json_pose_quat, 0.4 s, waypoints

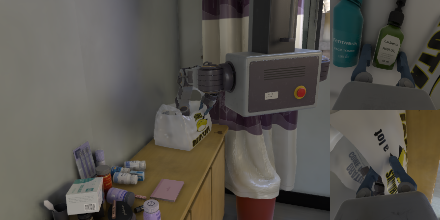R 539 66 152, 29 32 -90, -60 -68 -43, 18. L 523 168 22, 32 -22 -92, -55 -83 0, 54. Base. Camera -928 608 639, 94 -20 -29, -23 -97 -5
{"right": {"position": [0.539, 0.066, 0.152], "rotation": [0.205, -0.913, 0.345, -0.079], "gripper": 0.018}, "left": {"position": [0.523, 0.168, 0.022], "rotation": [0.059, 0.939, -0.282, 0.190], "gripper": 0.054}, "base": [0.000, 0.000, 0.000]}

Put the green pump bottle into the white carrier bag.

{"right": {"position": [0.539, 0.066, 0.157], "gripper": 0.027}, "left": {"position": [0.523, 0.171, 0.050]}}
